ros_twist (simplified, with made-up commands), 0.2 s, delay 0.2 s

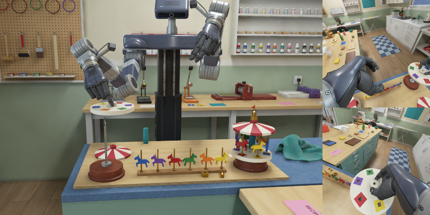R 674 -298 279, 0 43 -90, 100 5 2, 11, tips 16 29 124, 15 66 125, 7 45 63, -10 43 56, -22 42 51. L 667 -6 434, 0 -50 -87, -100 -1 0, 47, tips 15 -16 125, 24 -78 125, 7 -78 125, -10 -41 66, -21 -39 60. Base. Camera 1675 -220 470, -97 10 -21, 10 100 1

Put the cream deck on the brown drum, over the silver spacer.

right_twist: {linear: {x: 0.010, y: -0.020, z: -0.055}, angular: {x: -0.03, y: 0.00, z: -0.03}}
right_gripper: {position: 0.000}
right_thumb: {thumb_x: 0.000, thumb_y: 0.000, thumb_z: 0.000}
right_index: {index_x: 0.000, index_y: 0.000, index_z: 0.000}
right_middle: {middle_x: 0.000, middle_y: 0.000, middle_z: 0.000}
right_ring: {ring_x: 0.000, ring_y: 0.000, ring_z: 0.000}
right_little: {little_x: 0.000, little_y: 0.000, little_z: 0.000}
left_twist: {linear: {x: 0.000, y: 0.000, z: 0.000}, angular: {x: 0.00, y: 0.00, z: 0.00}}
left_gripper: {position: 0.047}
left_thumb: {thumb_x: 0.000, thumb_y: 0.000, thumb_z: 0.000}
left_index: {index_x: 0.000, index_y: 0.000, index_z: 0.000}
left_middle: {middle_x: 0.000, middle_y: 0.000, middle_z: 0.000}
left_ring: {ring_x: 0.000, ring_y: 0.000, ring_z: 0.000}
left_little: {little_x: 0.000, little_y: 0.000, little_z: 0.000}
cmd_vel: {linear: {x: 0.000, y: 0.000}, angular: {z: 0.00}}
